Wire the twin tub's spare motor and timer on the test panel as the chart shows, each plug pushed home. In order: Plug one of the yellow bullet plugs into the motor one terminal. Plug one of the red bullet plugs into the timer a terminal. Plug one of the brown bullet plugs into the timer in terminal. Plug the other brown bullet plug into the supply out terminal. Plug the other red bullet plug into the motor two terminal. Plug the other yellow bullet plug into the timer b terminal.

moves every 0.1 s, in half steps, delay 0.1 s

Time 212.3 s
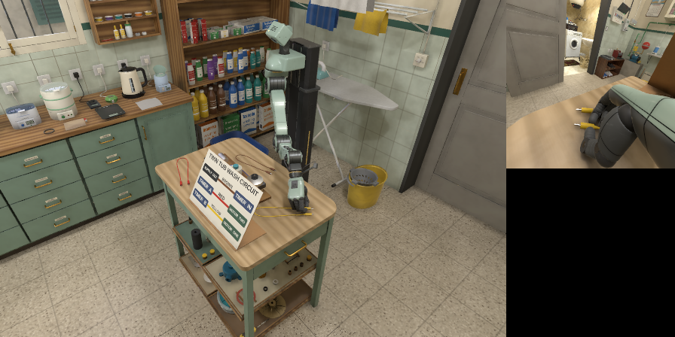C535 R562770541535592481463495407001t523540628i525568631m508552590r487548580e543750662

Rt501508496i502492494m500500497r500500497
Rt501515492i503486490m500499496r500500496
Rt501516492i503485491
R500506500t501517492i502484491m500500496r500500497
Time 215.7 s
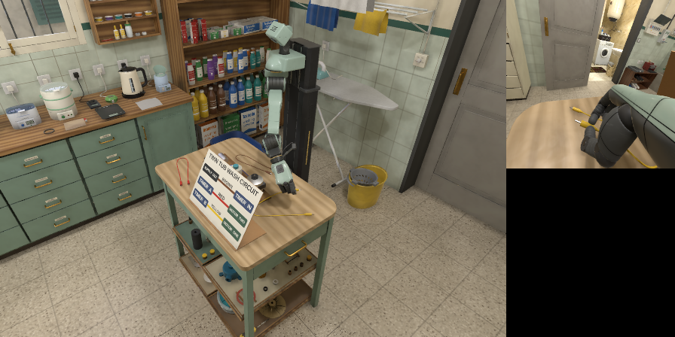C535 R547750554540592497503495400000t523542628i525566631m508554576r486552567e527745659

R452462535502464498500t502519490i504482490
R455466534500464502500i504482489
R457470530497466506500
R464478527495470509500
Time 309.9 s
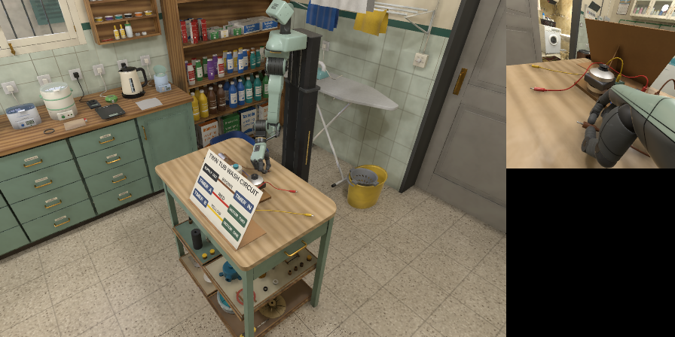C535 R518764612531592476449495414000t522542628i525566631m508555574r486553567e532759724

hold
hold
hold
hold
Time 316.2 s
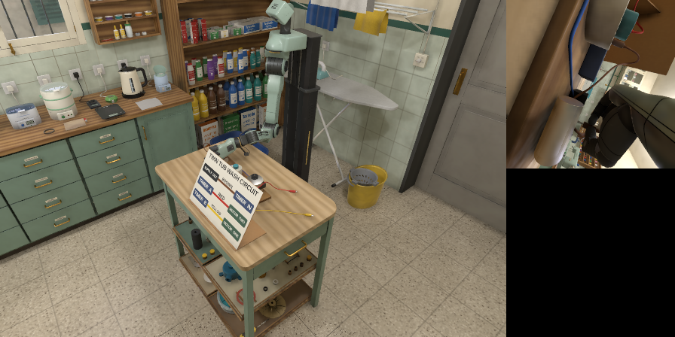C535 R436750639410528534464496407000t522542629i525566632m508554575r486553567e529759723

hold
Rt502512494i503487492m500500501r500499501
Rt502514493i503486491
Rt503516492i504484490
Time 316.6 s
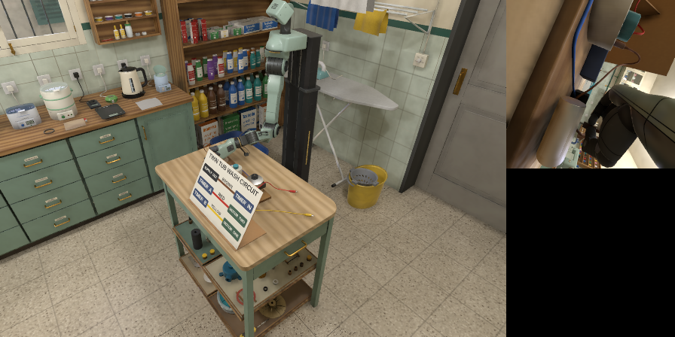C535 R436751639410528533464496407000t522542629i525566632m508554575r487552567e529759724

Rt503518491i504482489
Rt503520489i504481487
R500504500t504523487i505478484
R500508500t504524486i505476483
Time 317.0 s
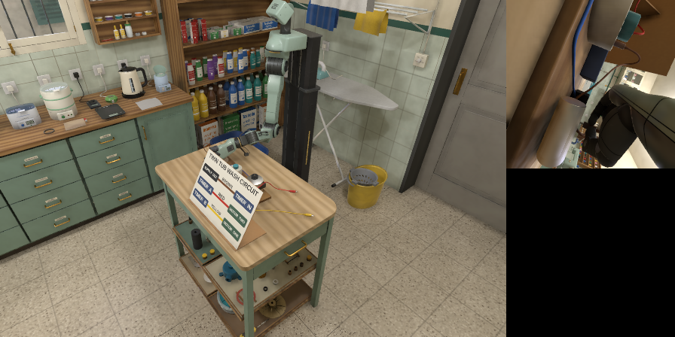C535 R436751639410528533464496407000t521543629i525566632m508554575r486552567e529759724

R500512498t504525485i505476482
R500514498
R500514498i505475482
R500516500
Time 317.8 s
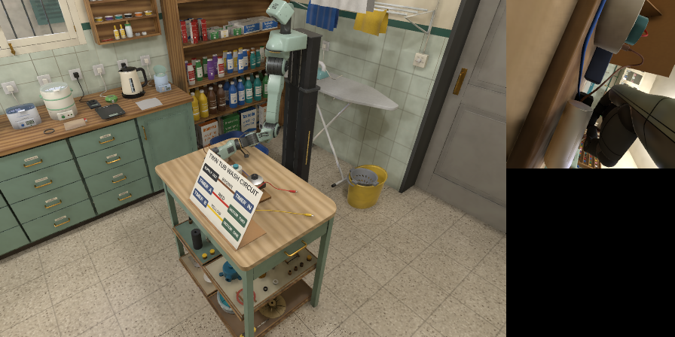C535 R436754638410528533464495407000t519544629i525566633m508554575r486552567e529759724

hold
hold
R500510500
R498504500
R498502498
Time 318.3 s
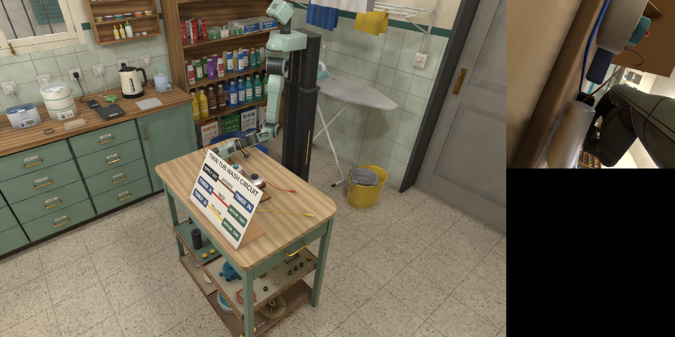C535 R436754638410528533464495407000t519544629i525566633m508554575r486552567e530759724

R498498498
hold
hold
hold
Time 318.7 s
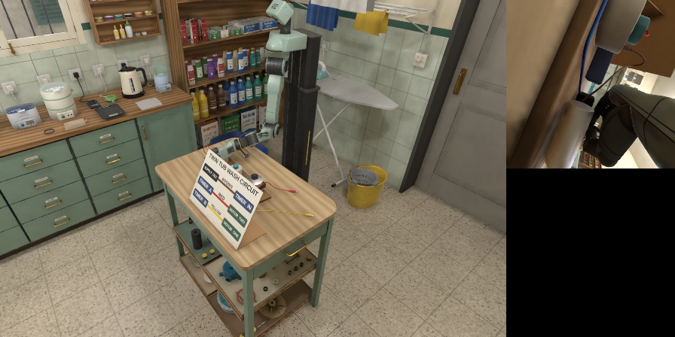C535 R436754638410528533464496407000t520543629i525566633m508554575r486552567e529759724

Rt505518490i504482487m500499503r500499502
Rt503506496i501497494m500499507r500499506
Rt502496499i499507497m500498510r500496509
Rt502495499i499509498m500499507r500498509
Rt502495500i499508500r500499506
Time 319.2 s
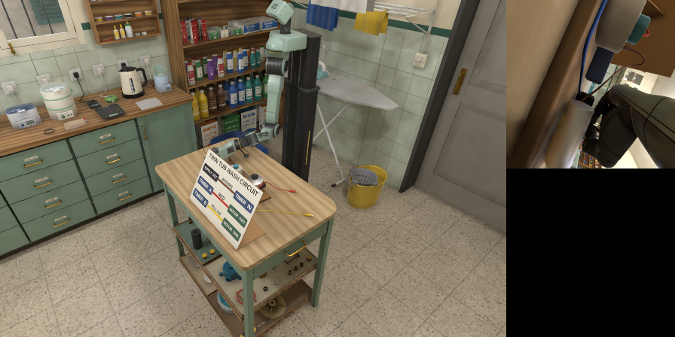C535 R436753638410528533464496407000t521542628i524569629m508552584r487548575e529759724

Rt501497501i500503501m500500503
Rt500499501
Ri500499500m500500503
Rt500501500
hold
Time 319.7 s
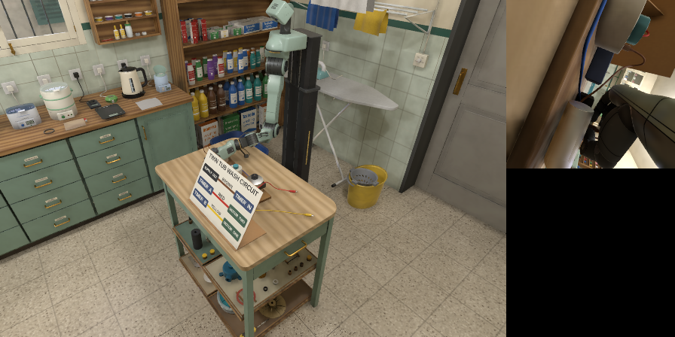C535 R436753638410528533464496407006t522538629i524574630m508552589r487548579e529759724

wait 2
R504500499
R509496497
R512490498
R514486498
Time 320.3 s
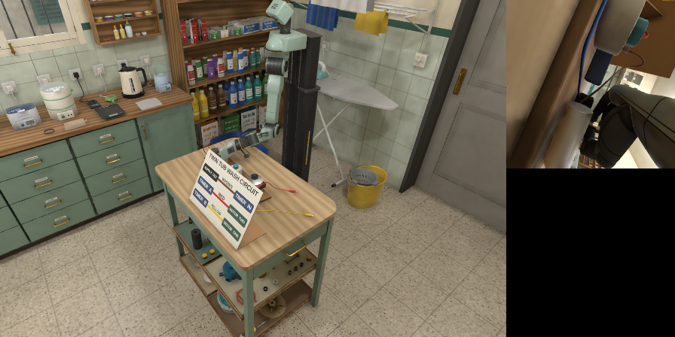C535 R437753638410528533464496407005t523539629i524574630m508552589r487548579e530759724

R518476505498502498500
R519464511497502495500
R517452523495502493500
R513440534493502493500
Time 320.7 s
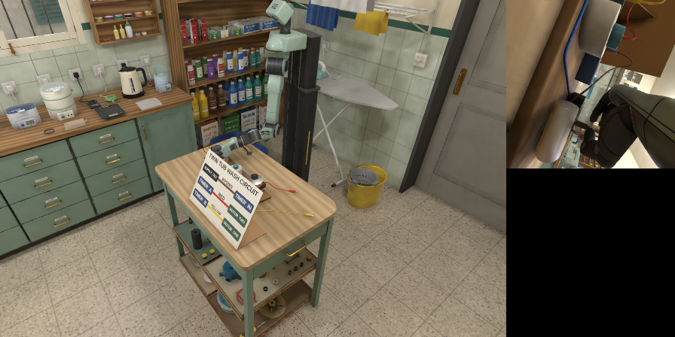C535 R441748639411530533464495407005t523539629i524574630m508552589r487548579e530759723

R507428546489502490500
R504422555488504488500
R501418563486504488500
R496414566486506488500
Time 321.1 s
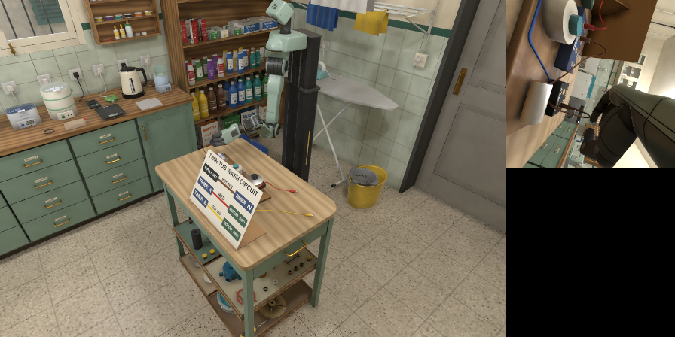C535 R444733648413539531462490408005t523539629i524574630m508552589r487548579e530759724

R488420567484510487500
R478430567484514485500
R466442568482518485500
R454456566480524485500
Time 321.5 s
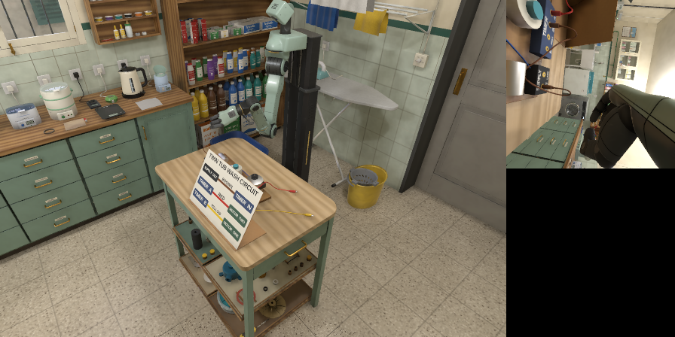C535 R442716663420551530456483412005t523539629i524574630m508552589r487548579e524757718

R441470568478530485500
R431480569476534484500
R424490565474538484500
R424498561470538483500
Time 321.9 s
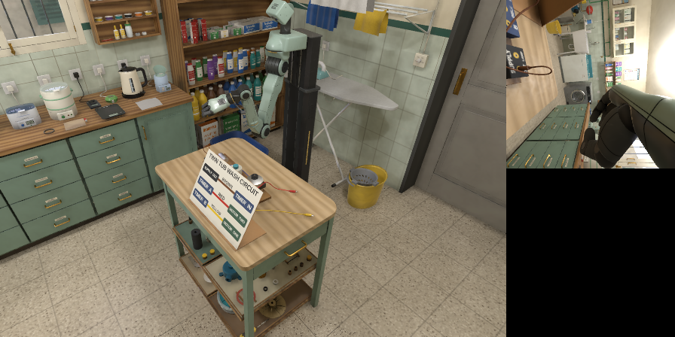C535 R430709679433566535436475427005t523539629i524574630m508552589r487548579e511753712

R433500559468534483500
R441500558464532483500
R452500553460530484500
R461500547458526484500
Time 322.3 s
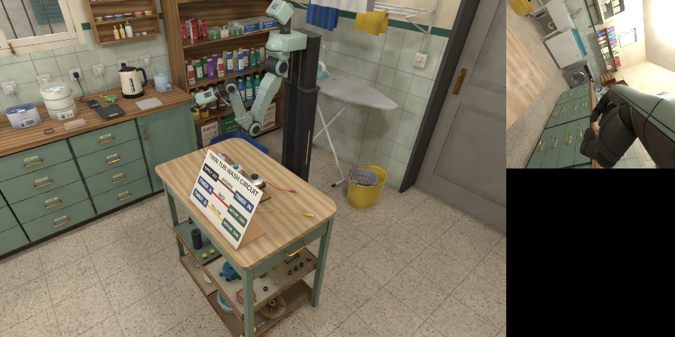C535 R416710692453582532416470454005t523539629i524574630m508552589r487548579e496748713

R470502540460520486500
R479502535462516486500
R486502528467512489500
R489500523475510492500
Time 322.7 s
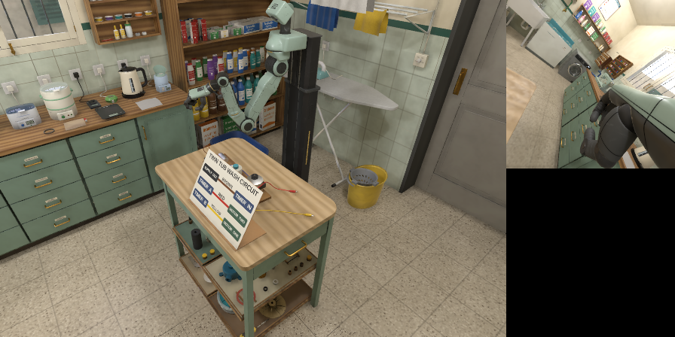C535 R410711701467594510407470479005t523539629i524574630m508552589r487548579e486745720

R492500515482508495500
R495502507488504498500
R499502504494502499500
hold
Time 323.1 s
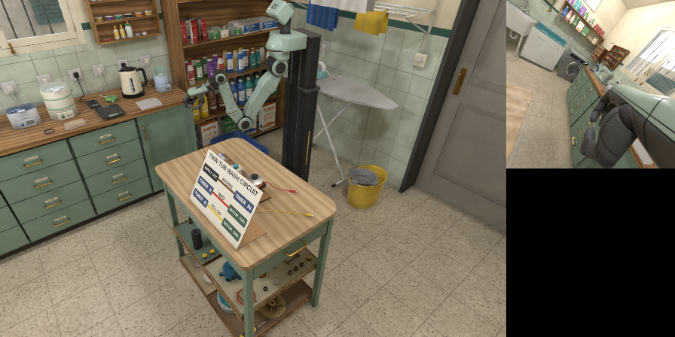C535 R408711704471596497405471489005t523539629i524574630m508552589r487548579e484744724

hold
hold
B500500501
B499500504
B499500508
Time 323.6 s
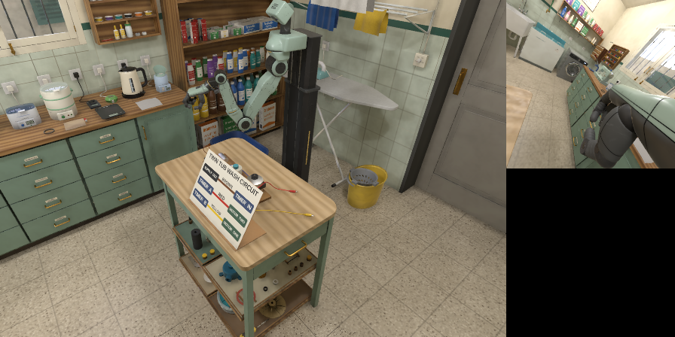C535 R408712704471596497405471489005t523539629i524574630m508552589r487548579e484745725

B498500514
B498500518
B497500523
R500500498 B496500527
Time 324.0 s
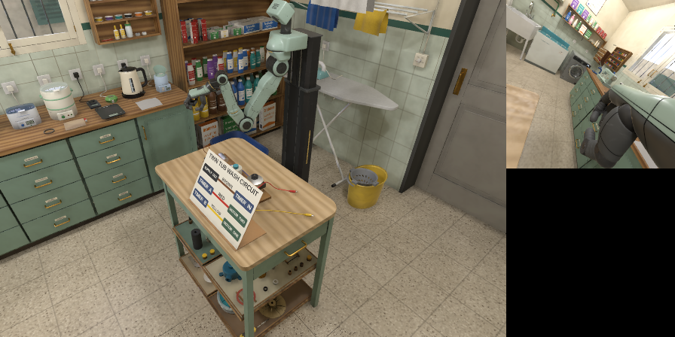C535 R411711698471596495405471485005t523539629i524574630m508552589r487548579e486745722

B495500531
B495500535
B495500539
R500500498 B494500542
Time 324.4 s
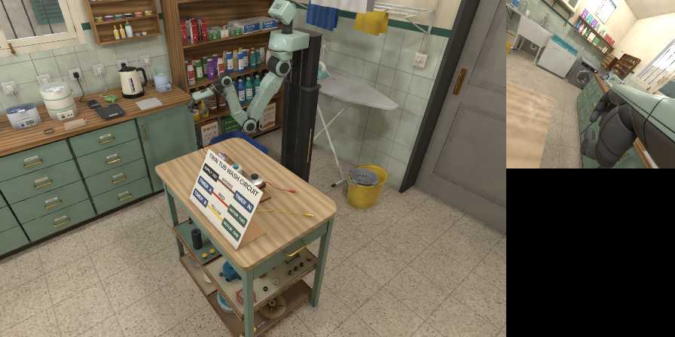C535 R419711685472596493407471476005t523539629i524574630m508552589r487548579e491745717

B493500545
B493500549
B493500553
B492500556
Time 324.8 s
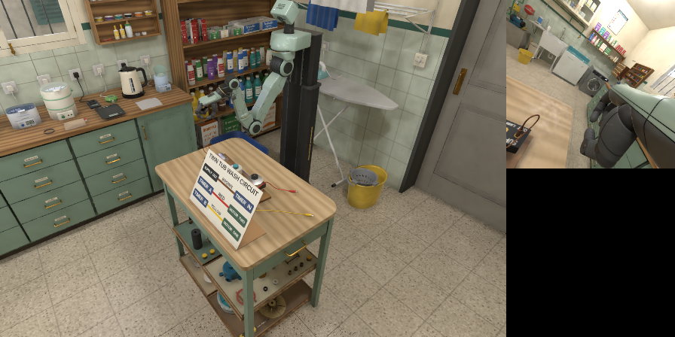C535 R433711668473596489412471463005t523539629i524574630m508552589r487548579e498745710

B491500559
R502498500500498500500 B491499562
R502498500 B491499565
B491499566
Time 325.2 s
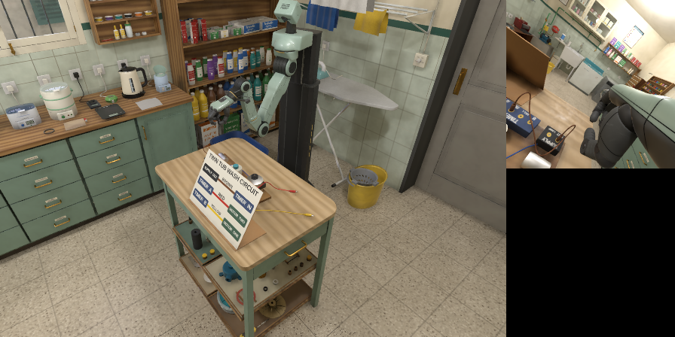C535 R453711649476596484420471447005t523539629i524574630m508552589r487548579e510744702

B490499567
B490499568
B490499571
B490499571
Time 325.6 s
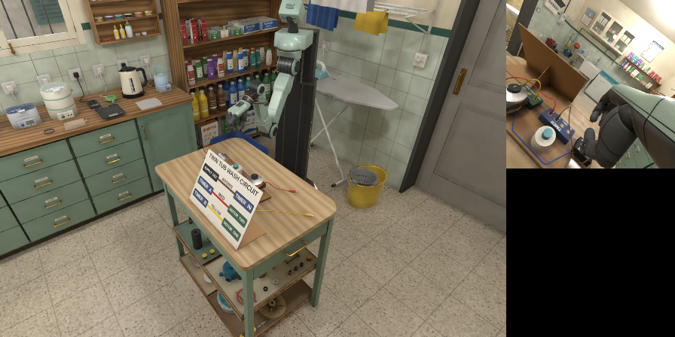C535 R480711632480596479433471432005t523539629i524574630m508552589r487548579e524744696

B490499571
B490499571
B490499571
B490499571
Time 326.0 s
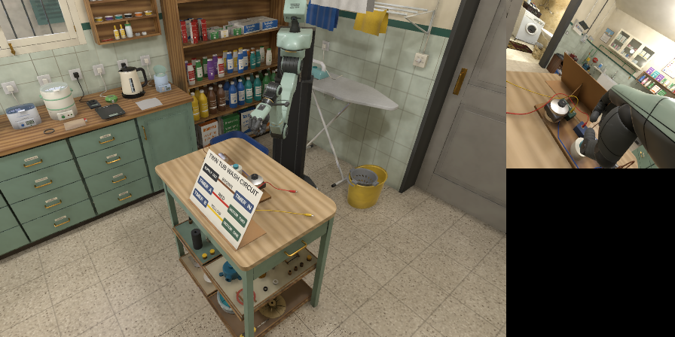C535 R511711621485596476449471419005t523539629i524574630m508552589r487548579e540744693

B490499570
B490499569
B490499568
B490499566
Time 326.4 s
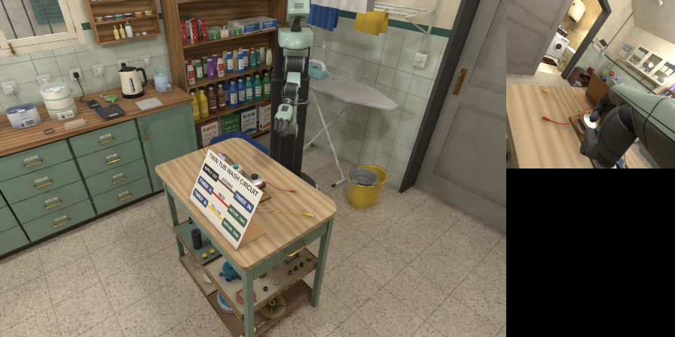C535 R543711617490596473468471410005t523539629i524574630m508552589r487548579e557744694

B491499565
B491499563
B491499559
B492500557
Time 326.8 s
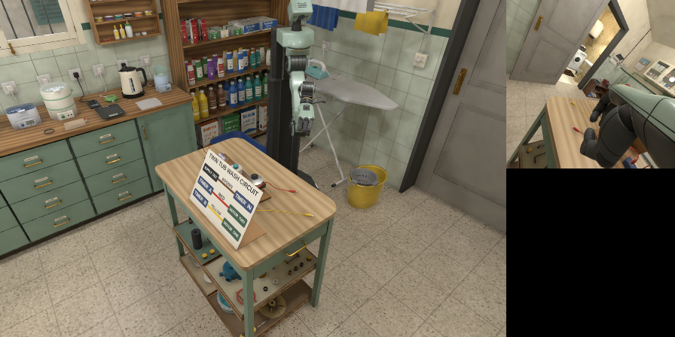C535 R574711620496596471486471405005t523539629i524574630m508552589r487548579e572744698

B493500554
B493500551
B493500548
B493500545
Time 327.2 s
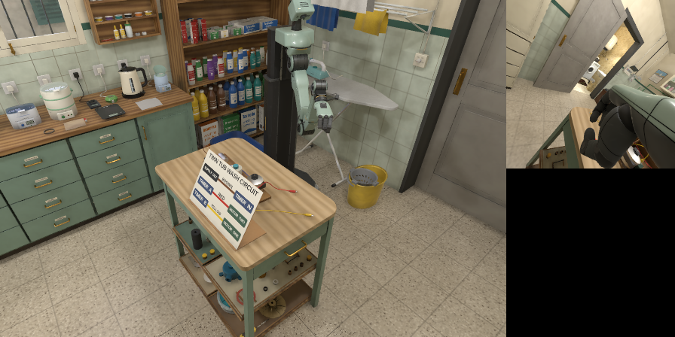C535 R598711626500596471502471404005t523539629i524574630m508552589r487548579e584744703

B494500542
R498500500 B495500538
B495500533
B496500529
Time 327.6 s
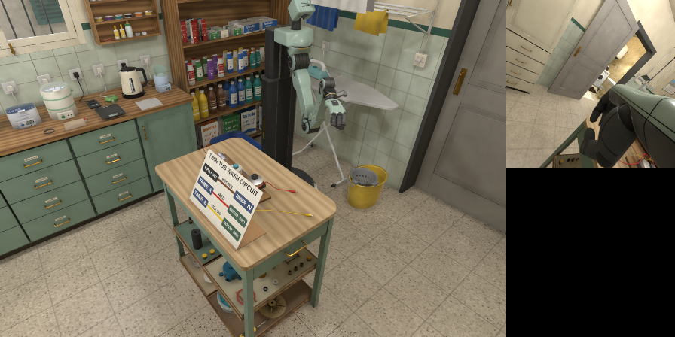C535 R616711634504596471514471405005t523539629i524574630m508552589r487548579e592744709

B496500526
B497500521
B498500517
R498500498500502500500 B498500513
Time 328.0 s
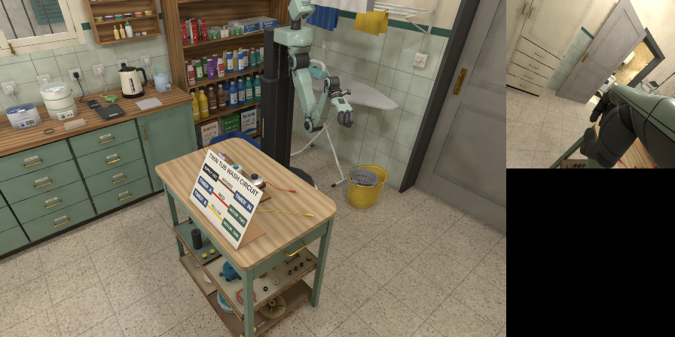C535 R626711640506596472521471407005t523539629i524574630m508552589r487548579e597744713

B498500508
B499500503
B503500501
B509500500
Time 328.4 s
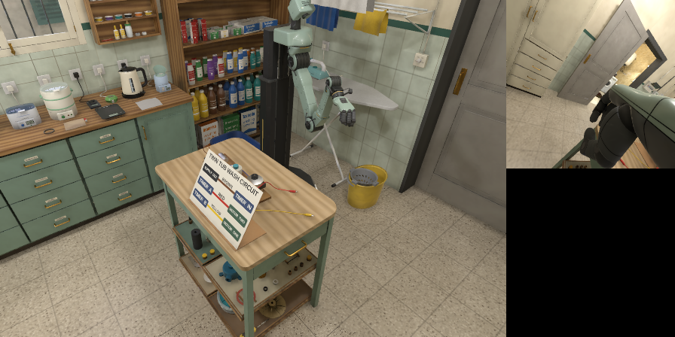C535 R628711641507596472522471407005t523539629i524574630m508552589r487548579e598744714

B516500499
B523500498
B531500498
B537500498
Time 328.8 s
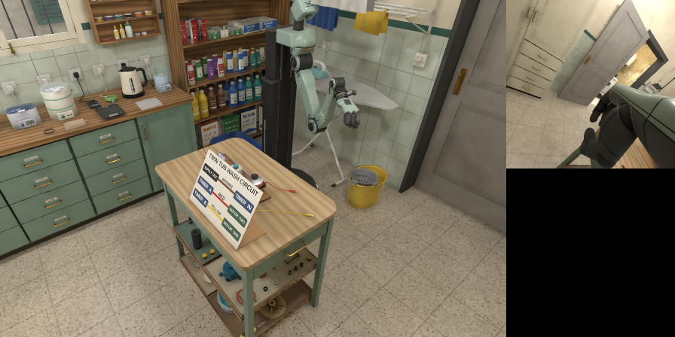C535 R633711635507596472523471407005t523539629i524574630m508552589r487548579e602744709

B543500498
B548500498
B553499499
B556499499
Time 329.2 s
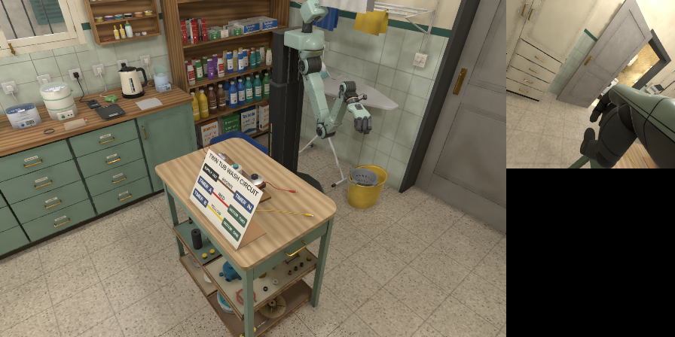C535 R644711618507596472522471407005t523539629i524574630m508552589r487548579e613744693

B559500501
B561500502
B561500500
B561500499
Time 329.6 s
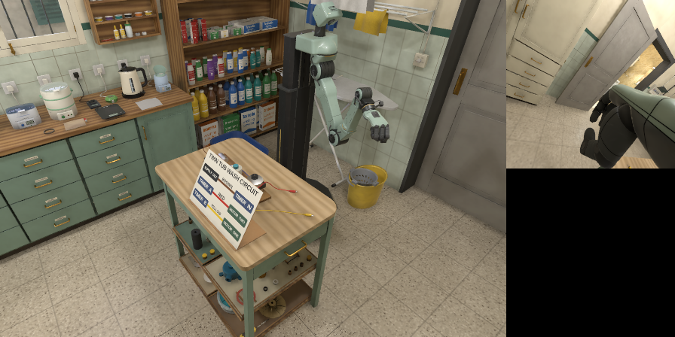C535 R659711596507596472522471407005t523539629i524574630m508552589r487548579e628744671

B560500500
B559500500
B555500500
B551500499
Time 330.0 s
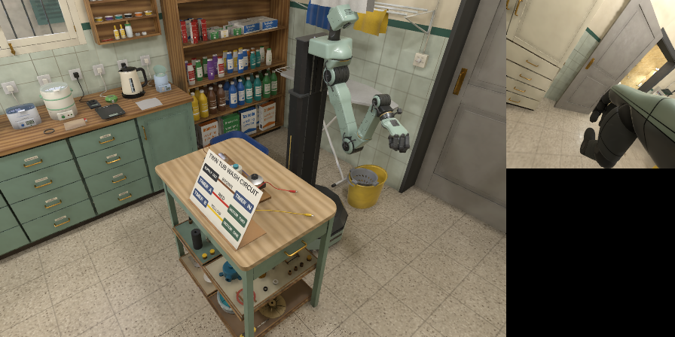C535 R674711573507596472522471407005t523539629i524574630m508552589r487548579e643744649

B547500499
B542500500
B535500500
B528500500
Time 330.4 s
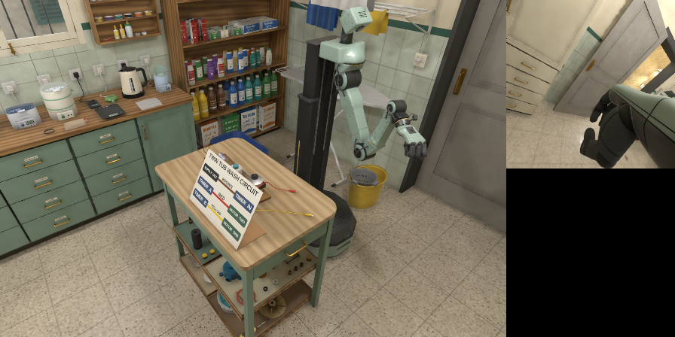C535 R686712557506596472522471407005t523539629i524574630m508552589r487548579e655744632

B522500500
B515500500
B507500500
B502500498
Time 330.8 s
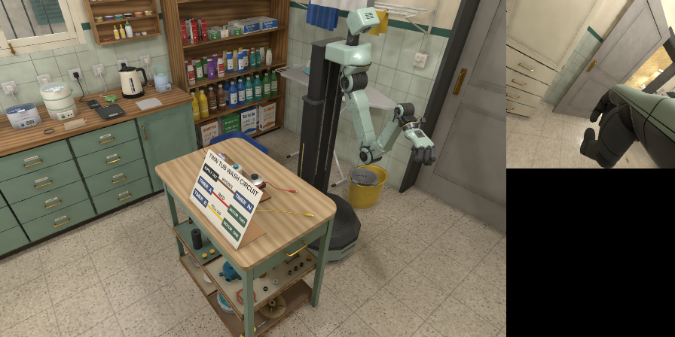C535 R690712549506596472522471407005t523539629i524574630m508552589r487548579e660744623

B500500494
B501500488
B502500482
R500502498 B503500476
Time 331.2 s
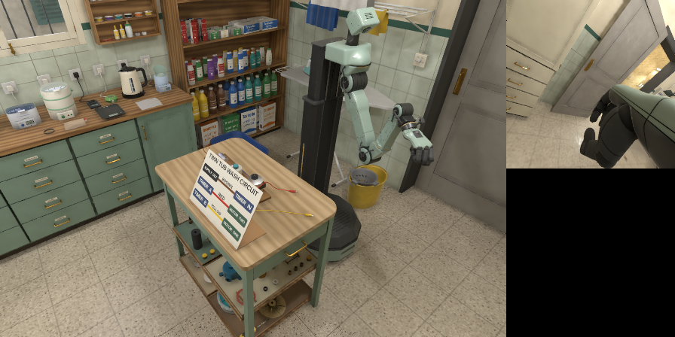C535 R686711548506596472519471406005t523539629i524574630m508552589r487548579e660744622

R498500500 B504500471
B504500465
R498500500 B505499460
B506499456
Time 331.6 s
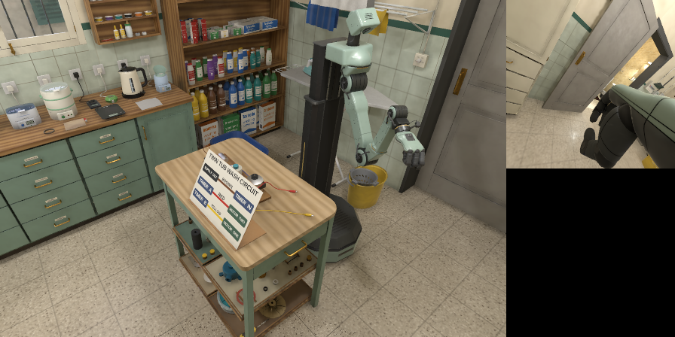C535 R673711541503596471510471405005t523539629i524574630m508552589r487548579e654744618

B506499452
B506499448
B507499444
B507499441
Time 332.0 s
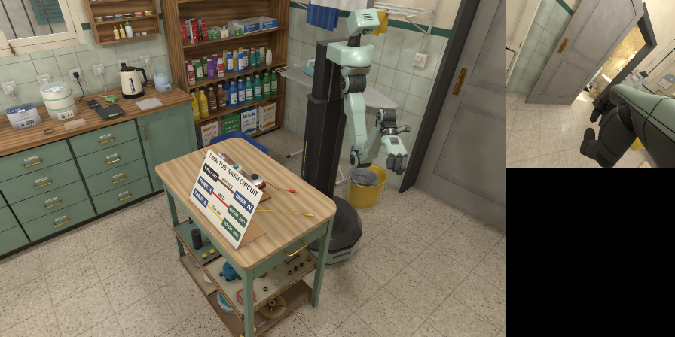C535 R651712533498596471495471404005t523539629i524574630m508552589r487548579e644745612

B508499439
R498500500 B508499436
B508499435
B508499433
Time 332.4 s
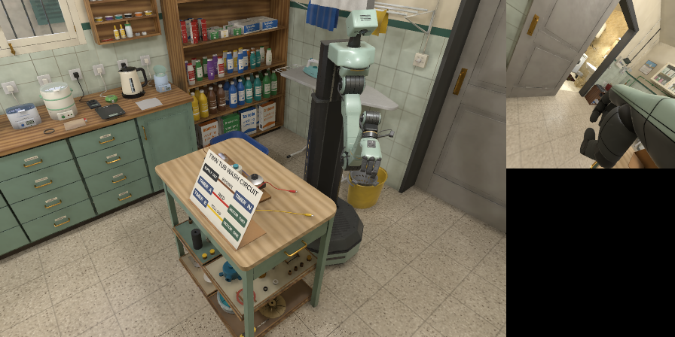C535 R621712528493596472476471407005t523539629i524574630m508552589r487548579e630745607

B509499433
B509499433
B508499433
B508499433
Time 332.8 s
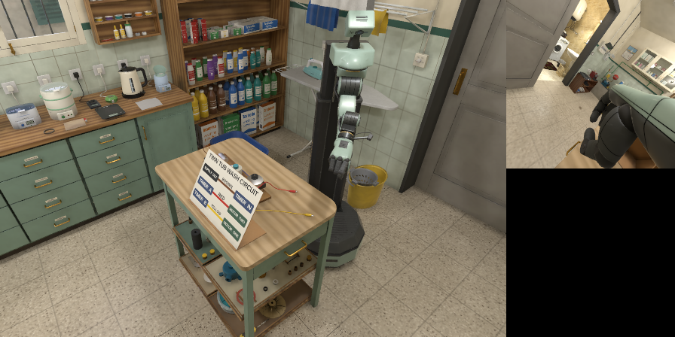C535 R589712529487596474458471414005t523539629i524574630m508552589r487548579e615745604

B508499435
B508499437
B507499438
B507499441
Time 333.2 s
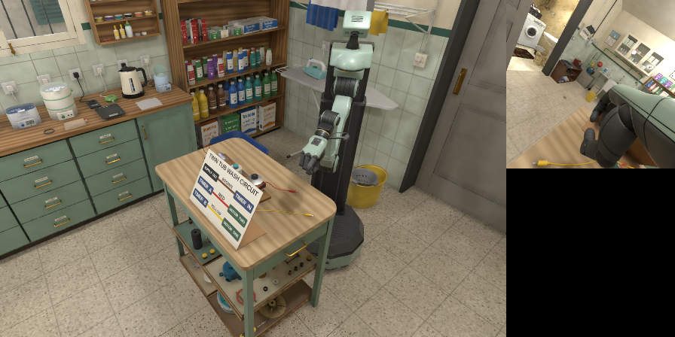C535 R558712536482596477441471425005t523539629i524574630m508552589r487548579e599745605

B507499445
B506499449
B505499452
B505499457
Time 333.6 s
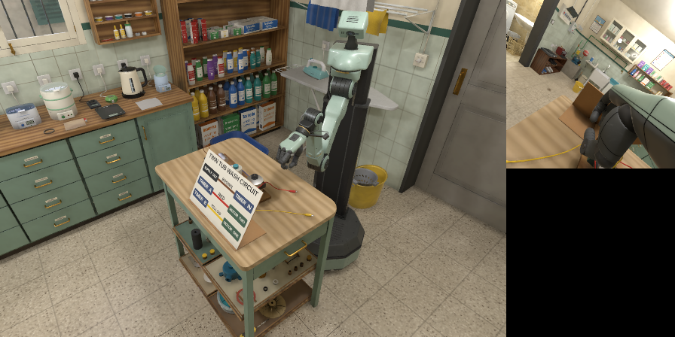C535 R535712547479596481429471436005t523539629i524574630m508552589r487548579e586745608

R502498500 B505499461
B504499466
R500500498 B503499472
B503499477
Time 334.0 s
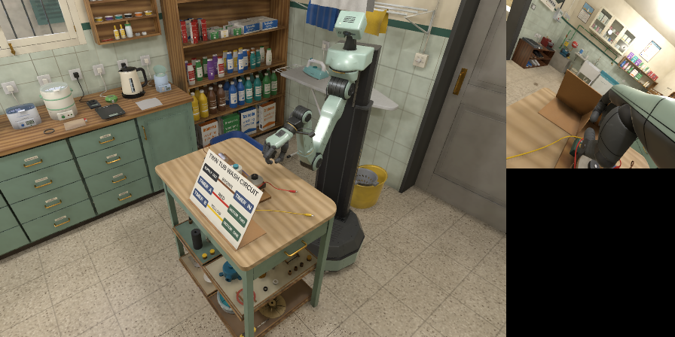C535 R520711556477596483422471444005t523539629i524574630m508552589r487548579e577744611

R502500500 B502499482
R502500498 B501499488
B500499494
hold
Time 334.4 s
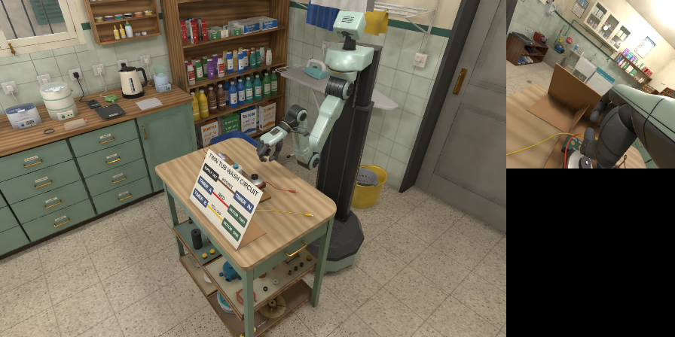C535 R515712561476596484420471448005t523539629i524574630m508552589r487548579e574745613

hold
hold
R500502500t500499500i500501500 B500500500
R504506503498498498500t500498500i500502500
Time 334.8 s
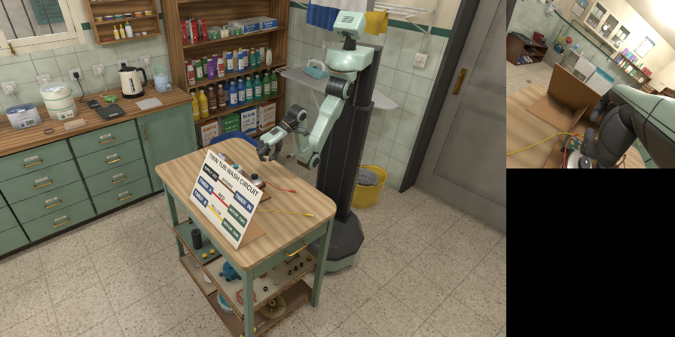C535 R515711561476596484420471448005t523539629i524574630m508552589r487548579e574744613

R511514508496496497500
R518526515495492495500
R525538520493488491500
R532552527494484487500
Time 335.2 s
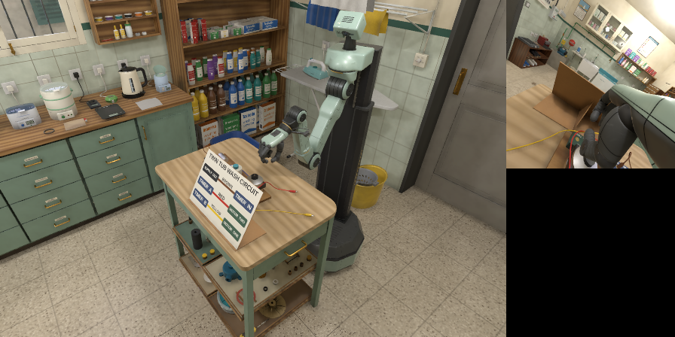C535 R518716563479596480421472445008t522537629i524576630m508552589r487548579e576747617

R540562530492482483500
R547572535493478481500
R551580540495476477500
R553584540496474475500
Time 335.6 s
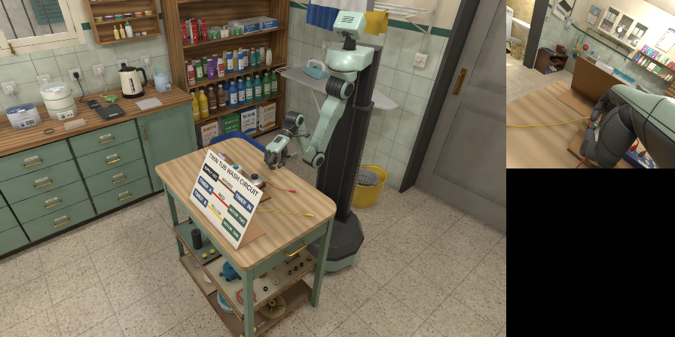C535 R528731569495596474427479435008t522537629i524576630m508552589r487548579e585755632

R551582538498474475500
R547576535500476476500
R542568532499478478500
R535556525501480482500
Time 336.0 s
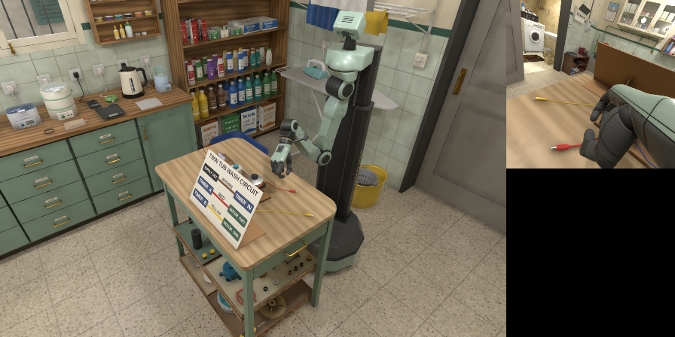C535 R541748578518594473438489422008t522537629i524576630m508552589r487548579e598760645

R527542520500484486500
R518530515501490490500
R511518508501494494500
R506508503501496496500
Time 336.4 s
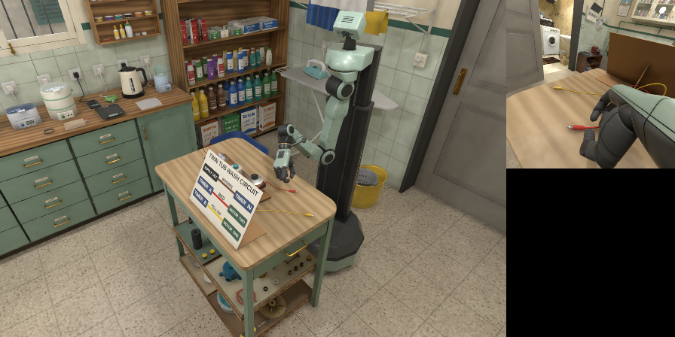C535 R547757582530592475446495416008t522537629i524576630m508552589r487548579e604761649

hold
hold
R501506494500498500500
R502512486500496500500
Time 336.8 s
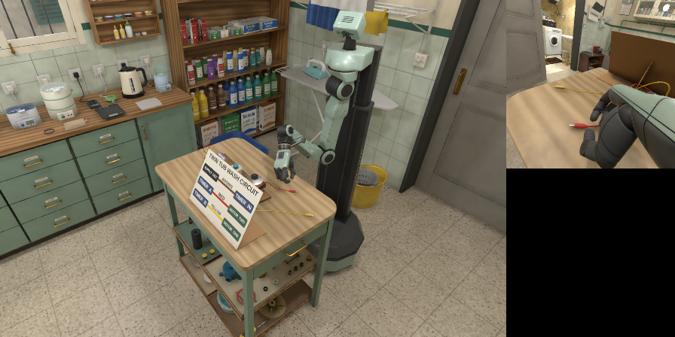C535 R547757582531592475447495415008t522537629i524576630m508552589r487548579e604761649

R506522477500494500500
R507528469500492502500
R506532471500492502500
R505530479500494500500
